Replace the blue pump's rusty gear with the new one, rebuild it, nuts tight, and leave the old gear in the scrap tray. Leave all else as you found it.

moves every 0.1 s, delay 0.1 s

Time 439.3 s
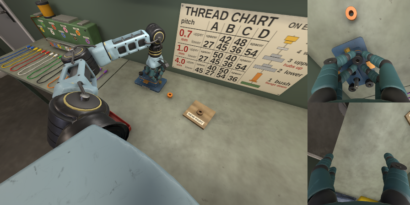C553 R602561239499600499497501600112t519434631i519566631m481566631r481434631e589506164 L503606376500600500421500438012t518514631i519486631m481489630r481513631e436561339 E547552

L500497500500476500500m500495501e501496501
L500495500500452500500
L499495500500432500500
L498496500500422500500m500498501
L496498500500418500500
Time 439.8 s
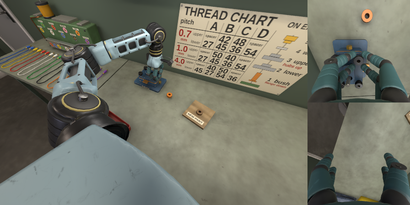C553 R602561239499600499497501600112t519434631i519566631m481566631r481434631e588506164 L503605376500600500470500404011t518514631i519487631m481484632r481513631e436560339 E547552

L497499499500418500500m500502500
L499499499500418500500
L500499499500418500500m500503499
L501499499500418500500t500499500
L500499499500418500500
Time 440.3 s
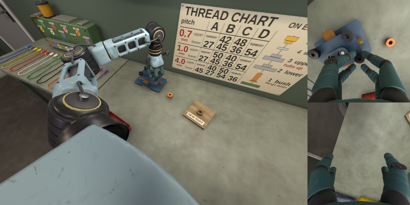C553 R602561239499600499497501600112t519434631i519566631m481566631r481434631e589506164 L503605376500600500573500431010t518514631i519487631m481486631r481513631e436560339 E547552

L499499499500418500500
L499500499500418501500
L499500498500418501500
L500500498500418501500
L500499499500418500500
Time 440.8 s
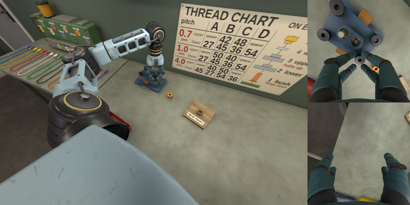C553 R602561239499600499497501600112t519434631i519566631m481566631r481434631e589506164 L503605376500600500594500535010t518513631i519487631m481487631r481513631e437561339 E547552

L500499499500418500500
L500499499500418500500
L499499499500418500500
L500499499500418500500
L500499499500418500500
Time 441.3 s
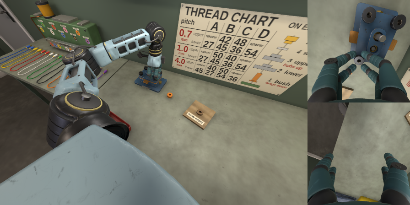C553 R602561239499600499497501600112t519434631i519566631m481566631r481434631e589506164 L503605376500600500510500599010t518513631i519487631m481487631r481513631e437562339 E547552

L500500499500418500500
L499500499500418500500
L499500499500418500500
L499501499500418500500
L500502499500418500500
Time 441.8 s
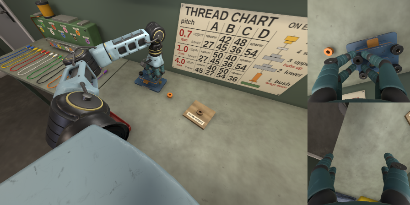C553 R602561239499600499497501600112t519434631i519566631m481566631r481434631e589506164 L503605376500600500422500562010t518513631i519487631m481487631r481513631e437562339 E547552

L500503499500422500500t500494500i500505500m500505500r500495500e502500501
L500503499500443500500
L499503499500467500500t500494499m500505500r500496500
Lt500495500i500505500m500505500r500495500
L499500499i500505500m500505500
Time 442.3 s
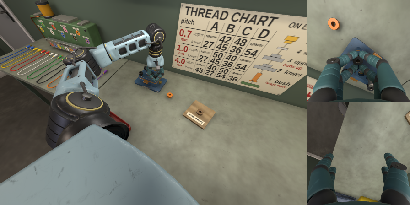C553 R602561239499600499497501600112t519434631i519566631m481566631r481434631e589506164 L503606376500600500401500485000t518506631i519491631m481491631r481507631e437562339 E547552

Lt500498499i500503499m500503499r500498499
Lt500493497i500510496m500511496r500491496
Lt500489495i500515493m500516492r500485493
Lt500491496i500513494m500514494r500488495
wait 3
L499500499500524500500
L499500499500549500500
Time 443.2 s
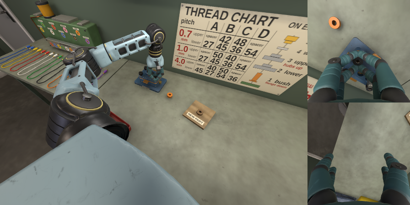C553 R602561239499600499497501600112t519434631i519566631m481566631r481434631e589506164 L503606376500600500401500488000t519504631i519493631m481493632r481505631e437562339 E547552

L499500499500569500500
L499499499500578500500t500492496i500514494m500514493r500488494
L499499499500581500500t500491495i500515493m500515492r500486493
L499500498500582500500t500490495i500517492m500517491r500485492
L499500498500582500500t500489495i500517491r500484492
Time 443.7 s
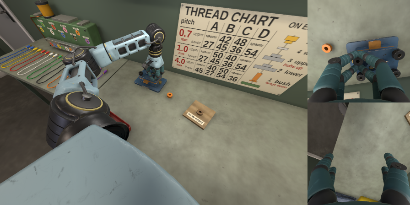C553 R602561239499600499497501600112t519434631i519566631m481566631r481434631e589506164 L503606376500600500428500570000t519504631i519493631m481494631r481505631e437562339 E547552

L499499498500582500500
L498499498500582500500i500517491
L498499498500582500500
L498500498500582500500
L498500498500582500500t500490495
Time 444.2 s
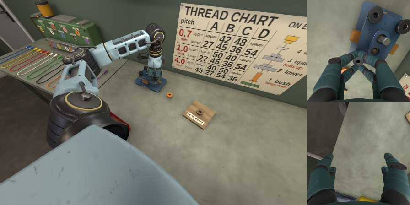C553 R602561239499600499497501600112t519434631i519566631m481566631r481434631e588506164 L503607376500600500531500595000t519504631i519493631m481494631r481505631e436562339 E547552

L497500498500582500500r500484492
L497499498501582500500
L497499498501582500500
L498499499500582500500
L498500499500582500500i500516492m500513493r500486492
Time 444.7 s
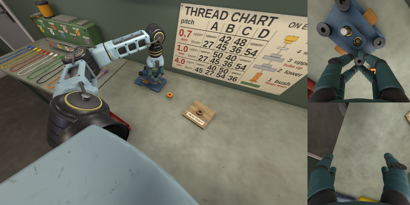C553 R602561239499600499497501600112t519434631i519566631m481566631r481434631e589506164 L503607376500600500600500504000t519504631i519493631m481496630r481505631e436561339 E547552

L499500499500582500500
L499500499500582500500r500484492
L499500499500582500500i500517491m500515492r500483491
L499500498500582500500
L499500498500582500500t499489495
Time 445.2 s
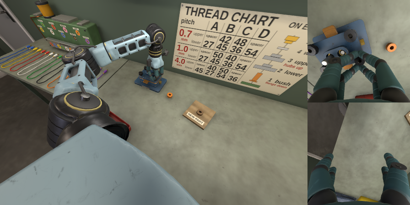C553 R602561239499600499497501600112t519434631i519566631m481566631r481434631e588506164 L503607376500600500548500412000t519504631i519493631m481495631r481506631e436561339 E547552

L499499497500583500500
L498499497499583500500t499490495i500517492m500515492
L498500498499582500500t499495497i500512494m500510495r500489494
L498500498499578500500t499503499i500502498m500500499r500499498
L498500499500557500500t499509500i500495499m500493500r500506499
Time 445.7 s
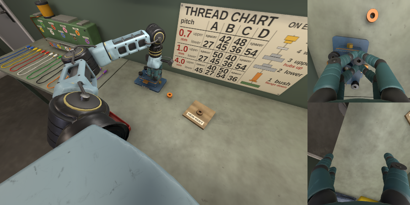C553 R602561239499600499497501600112t519434631i519566631m481566631r481434631e588506164 L503607376500600500443500418000t519504631i519492631m481494631r481506631e436561339 E547552

L498499499500534500500t500509501i500495500m500493500r500507500
Lt500508501i500496500m500493500
Lt500503500i500498500m500494501
L500500500m500494501r500501500
Lm500494502
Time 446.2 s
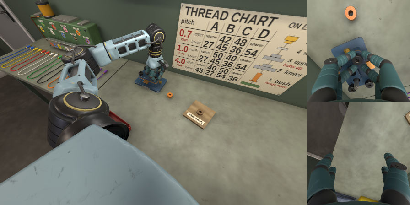C553 R602561239499600499497501600112t519434631i519566631m481566631r481434631e589506164 L503607376500600500421500438011t519514631i519486631m481490630r481513631e437561339 E547552

L500500500500495500500m500494502
L500497500500475500500i500501500m500493502
L500495500500451500500e501496501
L499495500500432500500m500494502e499496500
L498496500500422500500m500496502
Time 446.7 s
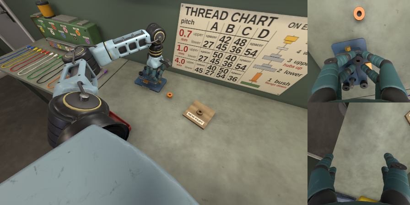C553 R602561239499600499497501600112t519434631i519566631m481566631r481434631e588506164 L504606376500600499450499413010t519513631i519487631m481484632r481513631e437560340 E547552

L495497501501418500500
L497499500501417500500m500500501
L499500500500418500500m500504499
L501500499500418500500
L501499499500418500500
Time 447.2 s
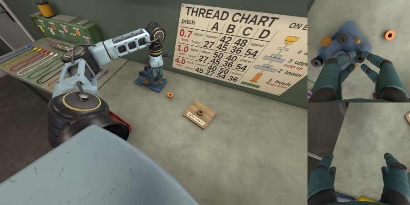C553 R602561239499600499497501600112t519434631i519566631m481566631r481434631e589506164 L503605376500600499556500417010t519514631i519487631m481485632r481513631e437560339 E547552

L500499498500418500500m500502499
L499499498500418500500
L498499499500418500500
L499500499500418501500
L500500499500418501500
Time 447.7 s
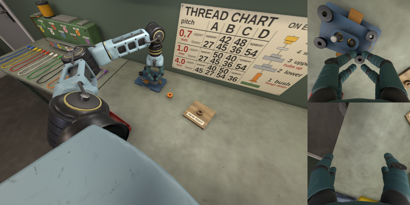C553 R602561239499600499497501600112t519434631i519566631m481566631r481434631e589506164 L503605376500600500600500502010t519514631i519488631m481487631r481513631e437561339 E547552

L500500499500418501500
L500499499500418500500
L499499499500418500500
L499499499500417500500t500499500
L498499500500417500500t501498500
